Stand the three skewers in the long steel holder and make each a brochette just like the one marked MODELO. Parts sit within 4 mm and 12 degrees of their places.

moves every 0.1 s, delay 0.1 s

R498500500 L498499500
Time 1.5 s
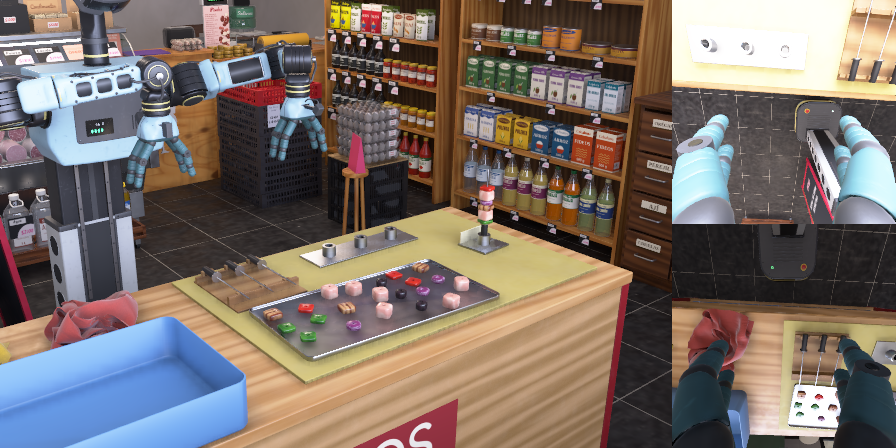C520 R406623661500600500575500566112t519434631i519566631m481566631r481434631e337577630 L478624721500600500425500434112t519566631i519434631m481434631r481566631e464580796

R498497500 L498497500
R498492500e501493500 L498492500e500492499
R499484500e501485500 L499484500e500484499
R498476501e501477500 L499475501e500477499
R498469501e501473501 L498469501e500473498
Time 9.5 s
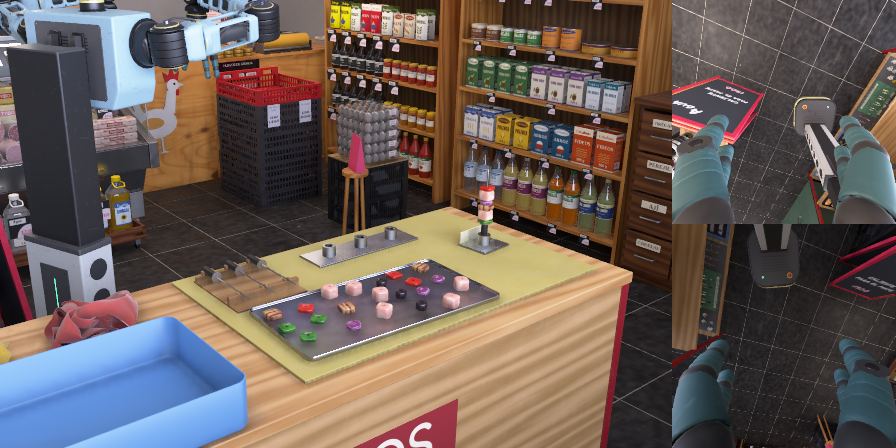C520 R395591828489599501420490560112t519434631i519566631m481566631r481434631e453555773 L322593878500600500586500448112t519566631i519434631m481434631r481566631e256550841

R482491503499521522500e499547501
R487490503497525525500e497551499
R495490504494530527500e495557494
R505490506491535530500e493561489
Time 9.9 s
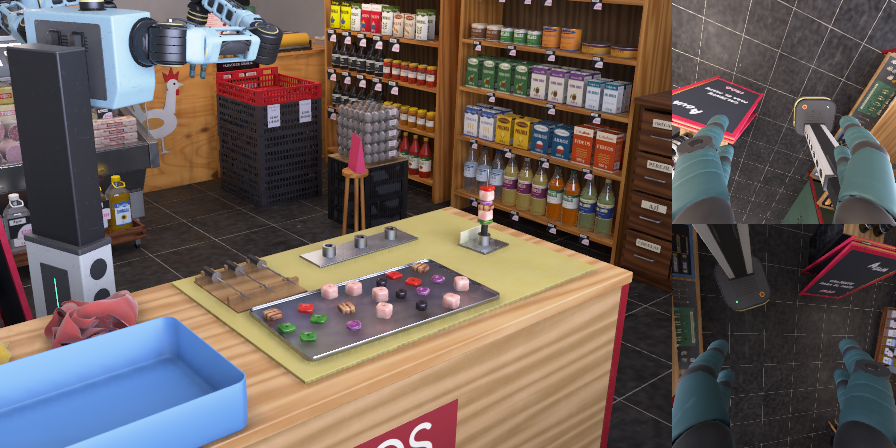C520 R389588830464593506444474578112t519434631i519566631m481566631r481434631e452572773 L322593878500600500586500448112t519566631i519434631m481434631r481566631e256550841

R517493506487540532500e489564484
R530500506483544534500e486566476
R544509503478548536500e482567469
R558521498473551537500e478565461
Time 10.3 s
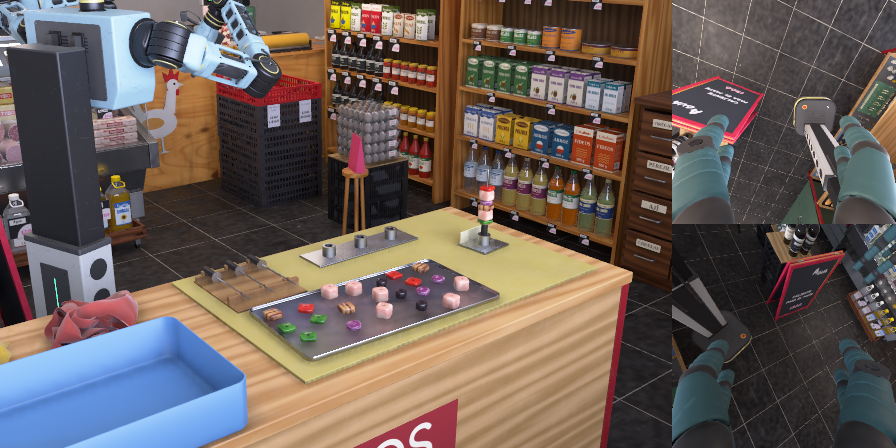C520 R394586833436575516498477597112t519434631i519566631m481566631r481434631e448595765 L322593878500600500586500448112t519566631i519434631m481434631r481566631e256550841

R570535490468554538500e474563453
R579551478463556538500e470557446
R585566463459557538500e466551439
R586579445455558538500e463543433
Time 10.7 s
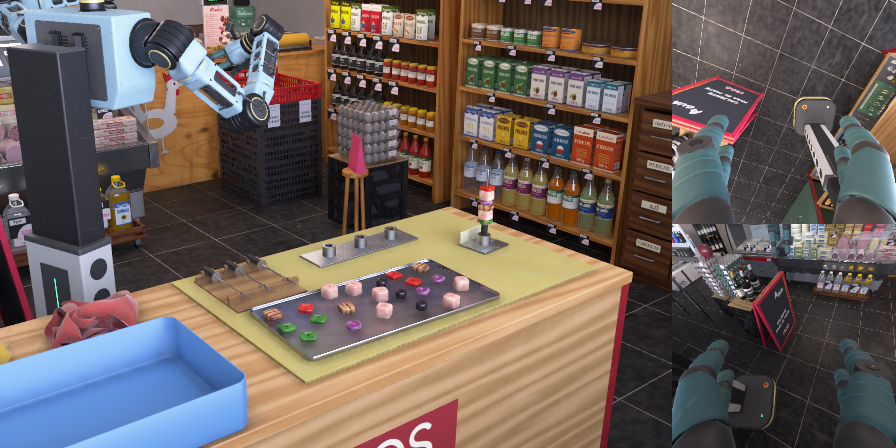C520 R418598830424552538558528577112t519434631i519566631m481566631r481434631e438616747 L322593878500600500586500448112t519566631i519434631m481434631r481566631e256550841

R584588425453559537500e460533429
R577592403451559535500e459523426
R567590383449559533500e458513424
R555583366449558531500e458503425
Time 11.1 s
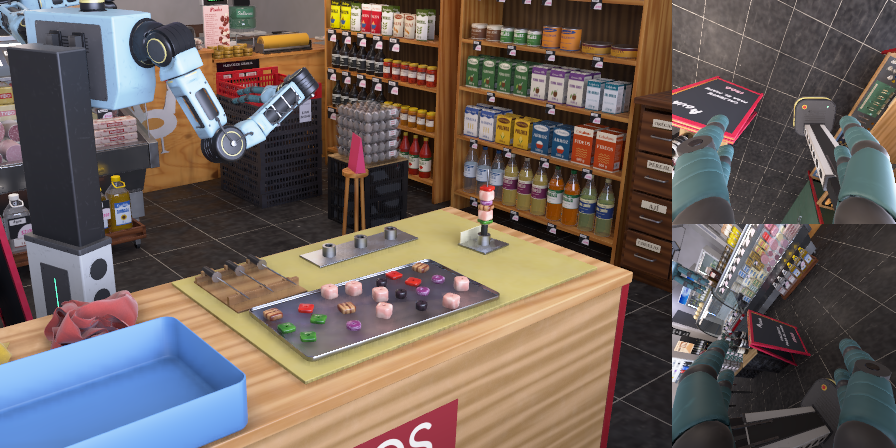C520 R448627805438549561561580498112t519434631i519566631m481566631r481434631e424626721 L322593878500600500586500448112t519566631i519434631m481434631r481566631e256550841

R543570353450557528500
R531554344452556525500
R519536342454554521500
R509518345456551517500e465470440
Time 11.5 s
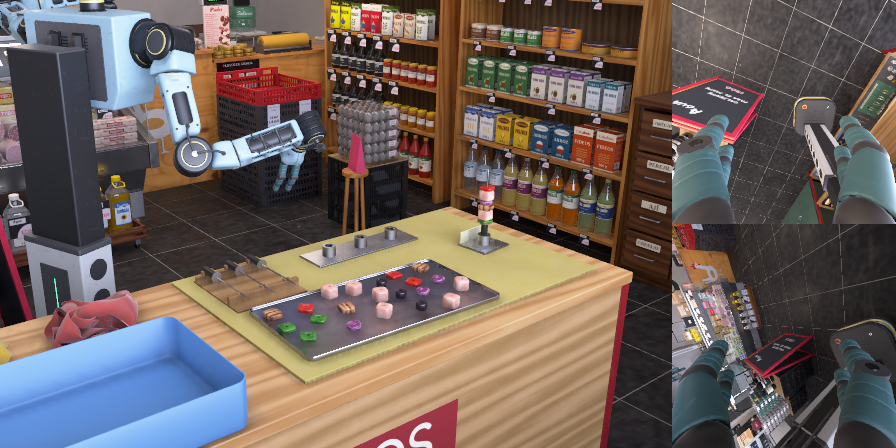C520 R464651755462569562505568427112t519434631i519566631m481566631r481434631e410622697 L322593877500600500586500448112t519566631i519434631m481434631r481566631e256550841

R500502354460547513500e468465445
R494490367464542510500e471463452
R490482383469537508500e475464461
R487478400473532506500e479466469
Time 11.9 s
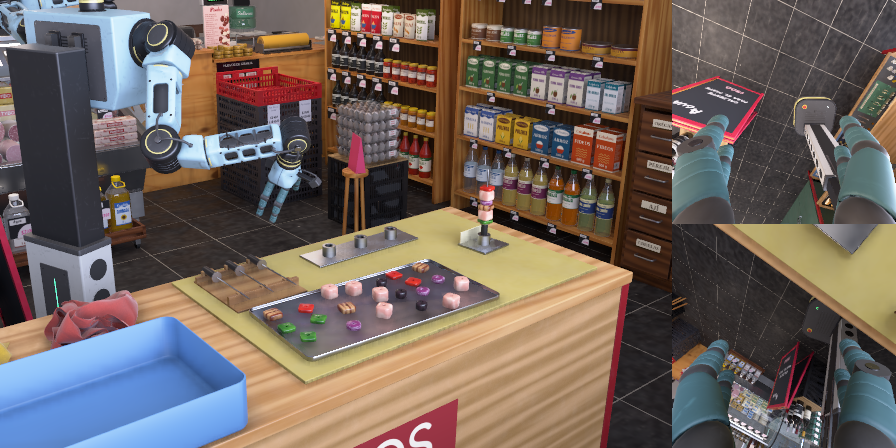C520 R465653704480588542450527418112t519434631i519566631m481566631r481434631e399610680 L322593877500600500586500448112t519566631i519434631m481434631r481566631e256550841

R487477418478526505500e482469475
R488478435482521503500e486473480
R491481450486516502500e489478485
R493485466490511501500
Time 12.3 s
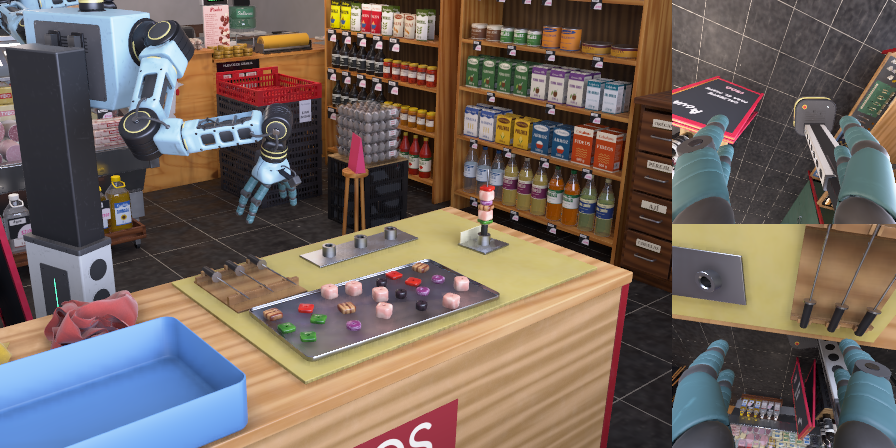C520 R461645676485596524426505433112t519434631i519566631m481566631r481434631e394600672 L322593877500600500586500448112t519566631i519434631m481434631r481566631e256550841

R496491480494506501500
hold
hold
hold
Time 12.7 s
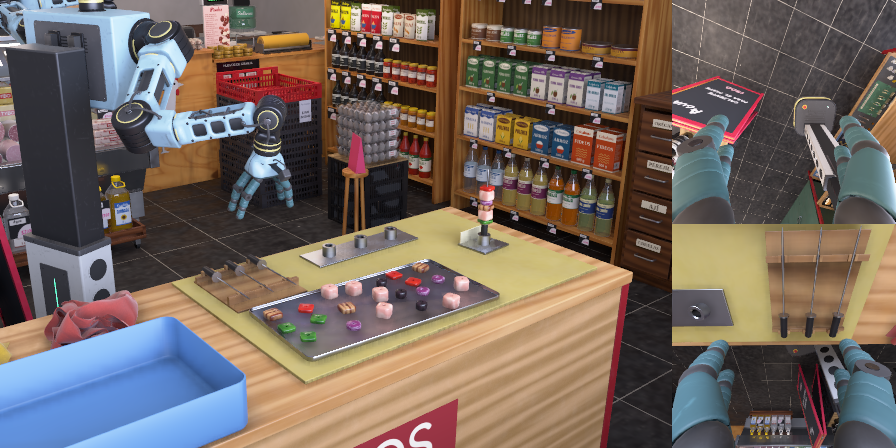C520 R460642669486597518421500439112t519434631i519566631m481566631r481434631e393598671 L322593877500600500586500448112t519566631i519434631m481434631r481566631e256550841

hold
R500507500t500509500i500491500m500491500r500509500
R500515500t500512500i500488500m500488500r500512500
R500522501t500511500i500489500m500489500r500511500
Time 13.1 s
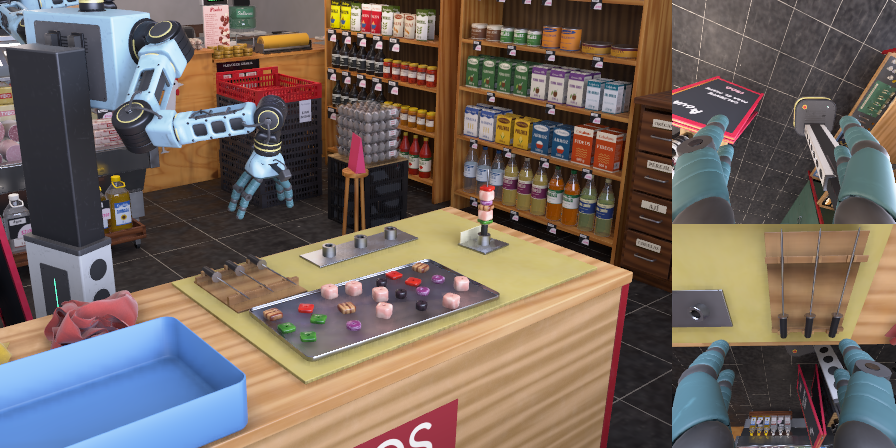C520 R460643669486597518421500439106t519440632i519561632m481561632r481439632e393599671 L322593877500600500586500448112t519566631i519434631m481434631r481566631e256550841

R500525500t500511499i500489499m500490499r500510499
R500527500t500511500i500489500m500489500r500511500
R500527500t500511500i500489500m500489500r500511500
R500527500t500512500i500488500m500488500r500512500
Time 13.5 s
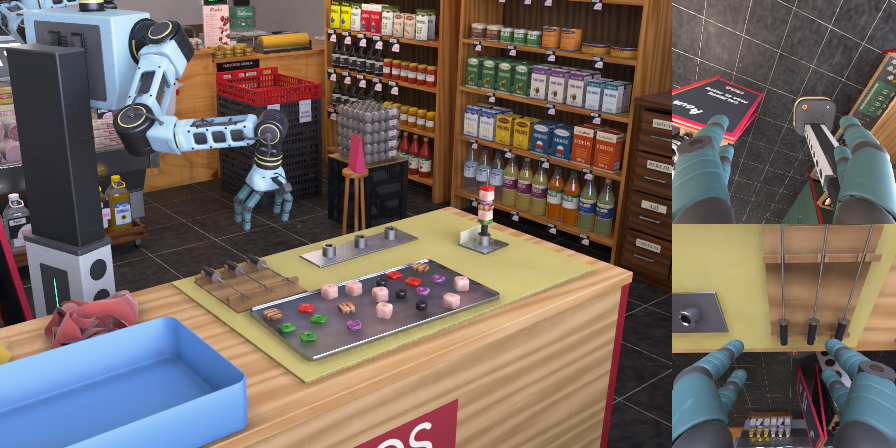C520 R460652669486597518421500439077t519454631i519547631m481548631r481452631e393601673 L322593877500600500586500448112t519566631i519434631m481434631r481566631e256550841

R500527500t500512500i500489500m500489500r500511500
R500527500t500512500i500489500m500489500r500511500
R499526500t500512500i500488500m500488500r500512500
R499524499t500505500i500488500m500488500r500512500
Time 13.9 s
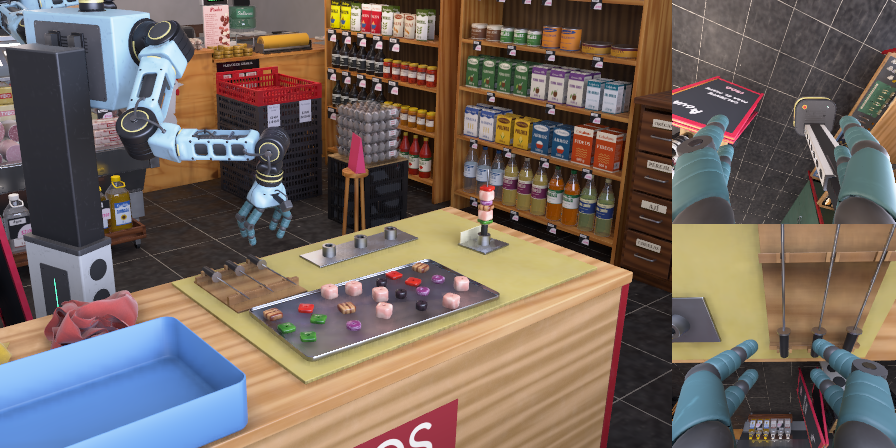C520 R460662669486597518421500439049t519469631i519535631m481535631r481465631e394604675 L322593877500600500586500448112t519566631i519434631m481434631r481566631e256550841

R500520500t500505500i500495500m500495500r500505500
R500513499t500504500i500494500m500494500r500506500
Rt500505499i500493498m500493498r500507498
Rt500512496i500481494m500480494r500520494
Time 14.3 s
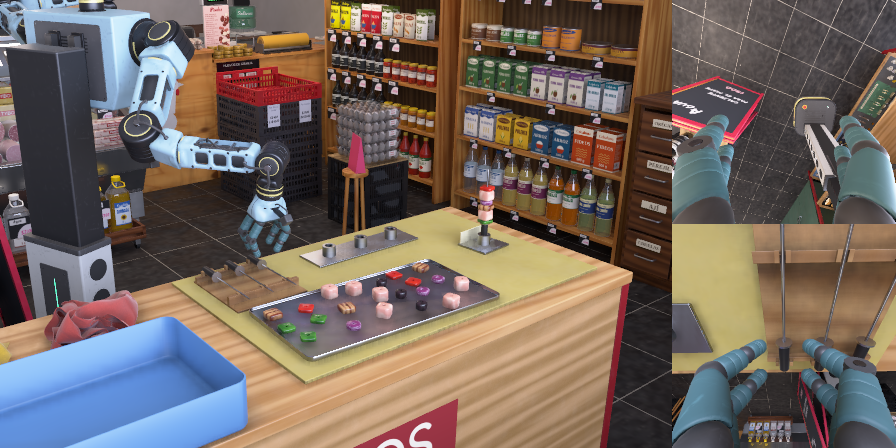C520 R460668669486597518421500439033t519476631i519526631m481526631r481474632e394605676 L322593877500600500586500448112t519566631i519434631m481434631r481566631e256550841

Rt500501500i500499500m500499500r500501500
Rt500497501
R500500500
hold
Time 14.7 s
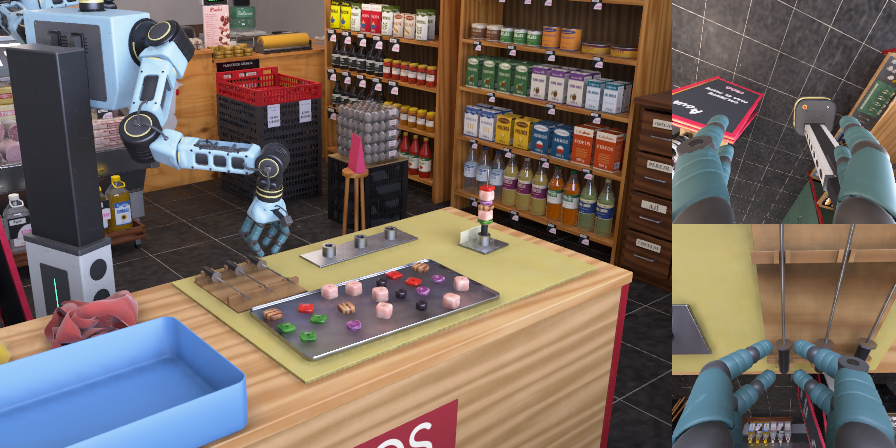C520 R460668669486597518421500439026t519479631i519521631m481521631r481479631e394605676 L322593877500600500586500448112t519566631i519434631m481434631r481566631e256550841

hold
hold
hold
R498507501
R497515503
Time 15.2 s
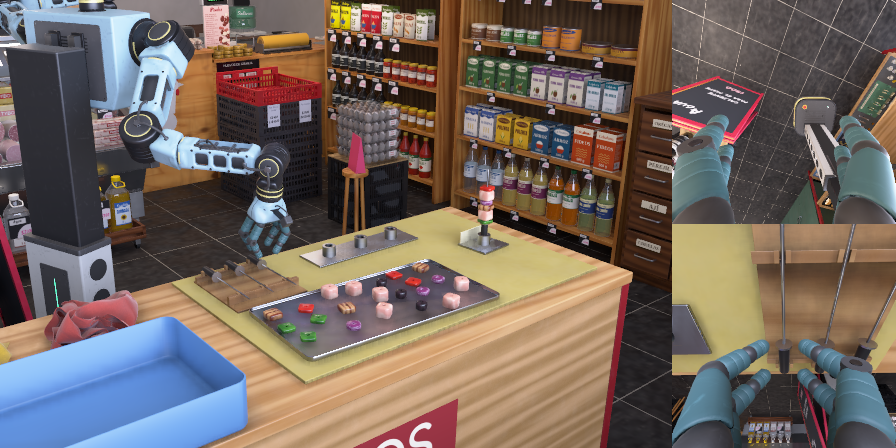C520 R460669669486597518421500439029t519477631i519523631m481523631r481477631e394605676 L322593877500600500586500448112t519566631i519434631m481434631r481566631e256550841

R497524503
R499528502
R499526500
R500519500
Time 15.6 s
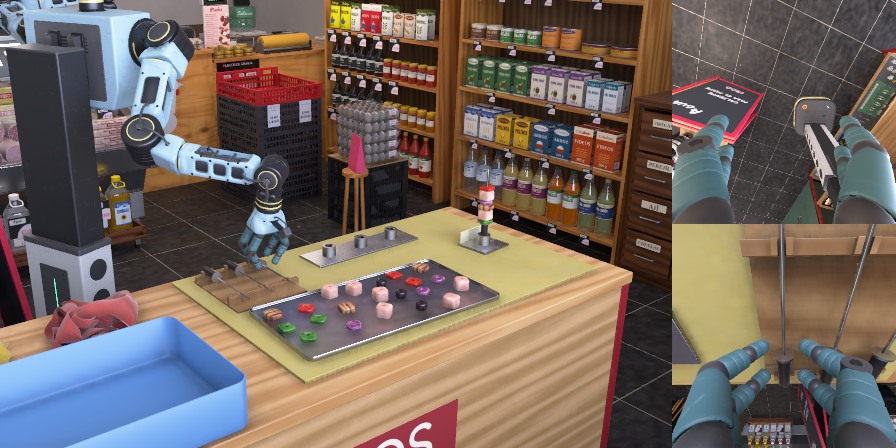C520 R460678670486597518421500439029t519477631i519523631m481523631r481477631e395608678 L322593877500600500586500448112t519566631i519434631m481434631r481566631e256550841

R500511500
hold
hold
R499500499
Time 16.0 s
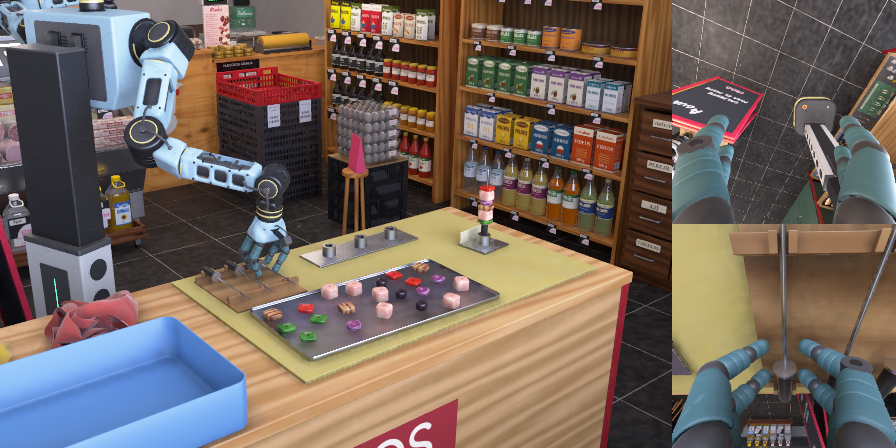C520 R460680670486597518421500439029t519477631i519523631m481523631r481477631e396609679 L322593877500600500586500448112t519566631i519434631m481434631r481566631e256550841

hold
Rt500505500i500495500m500495500r500505500
hold
Rt500505500i500495500m500495500r500505500
R500500500t500505500i500495500m500495500r500505500
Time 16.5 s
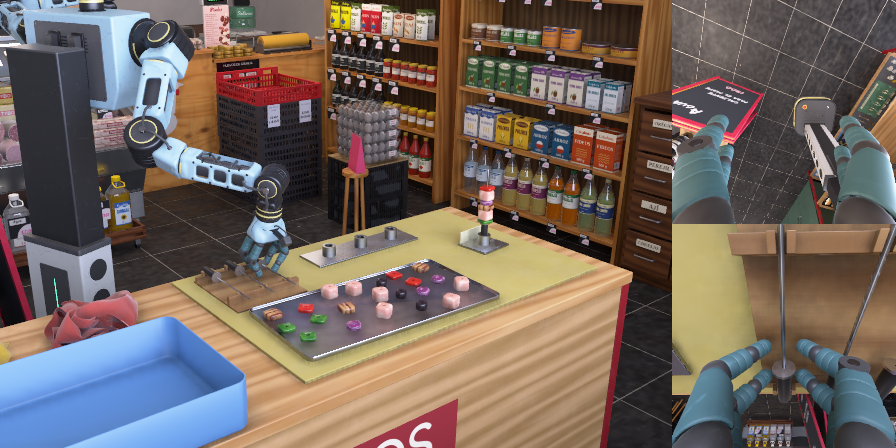C520 R459680670486597518421500439021t519482631i519519631m481519631r481481631e396609679 L322593877500600500586500448112t519566631i519434631m481434631r481566631e256550841

Rt500501500i500498500m500498500r500502500
Rt500504499i500493498m500493498r500507498
Rt500500501i500499500m500499500r500501500
Rt500503499i500495498m500495498r500505498
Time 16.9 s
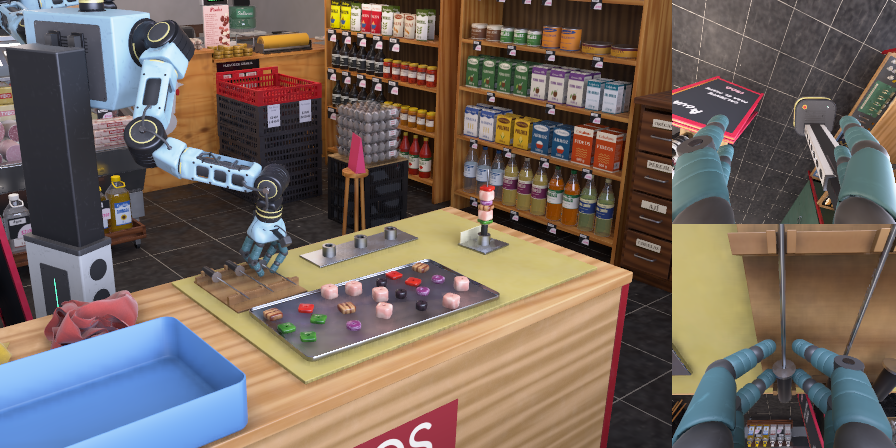C520 R460680670486597518421500439012t519485631i519514630m481515631r481485631e396609679 L322593877500600500586500448112t519566631i519434631m481434631r481566631e256550841

R500498500t500504498i500494498m500492497r500508497
R500489500t500504498
R502479501499500499500t500503499i500495499e495492494
R510472508495497497500
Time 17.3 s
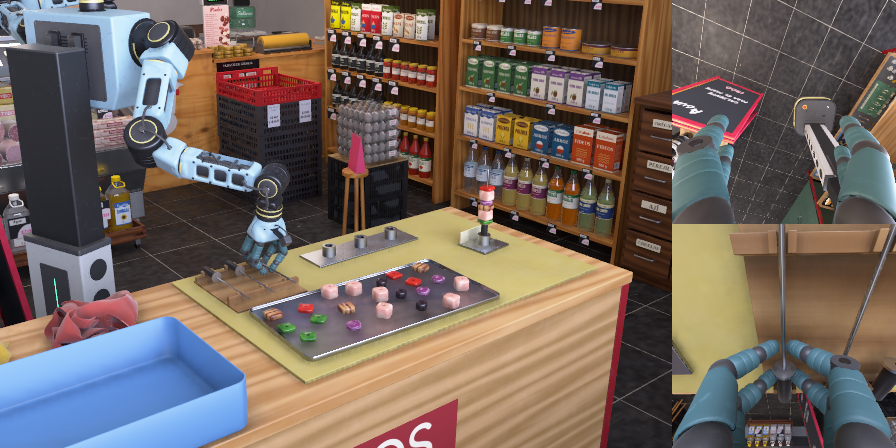C520 R460679670486597518421500439004t519489629i519509629m481514630r481486630e395608678 L322593877500600500586500448112t519566631i519434631m481434631r481566631e256550841

R521470516492494494500i500499500
R532472524488491490500t500496502i500507503m500500501r500500501
R538475529486490488500
R540479531485489486500i500506502m500499501r500501501
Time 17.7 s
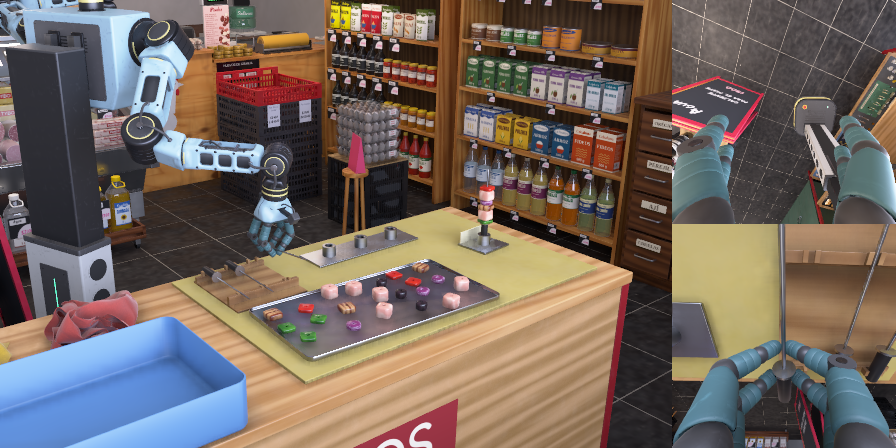C520 R468669676494600506425499433006t519488630i519510630m481515631r481485631e396606677 L322593877500600500586500448112t519566631i519434631m481434631r481566631e256550841

R539483531486489485500m500498500
R537486530487488484500r500502500e511510508
R535487528487488484500m500497499e510512511
R533488527487488483500r500503499e510510509
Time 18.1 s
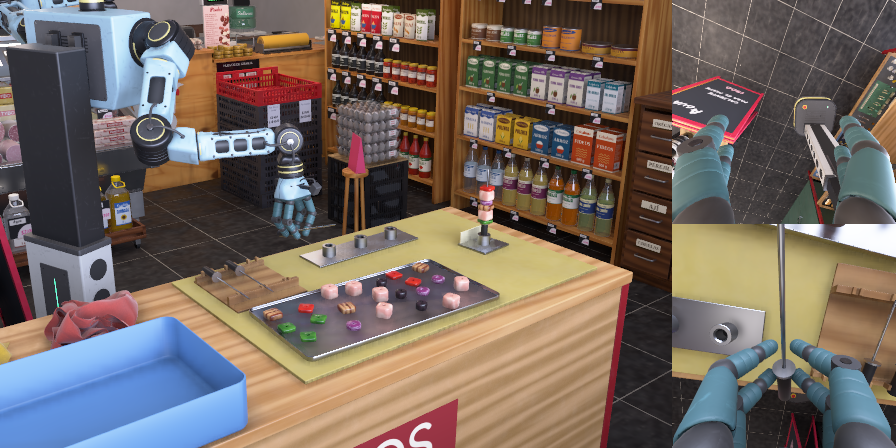C520 R481663686512599489435499424012t519486631i519514631m481515632r481485632e400609679 L322593878500600500586500448112t519566631i519434631m481434631r481566631e256550841

R533490526487489483500e510506506
R531492526488489482500m500497499e509504504
R531492525489489482500e509503504
R530493525490488482500r500503498e507503504
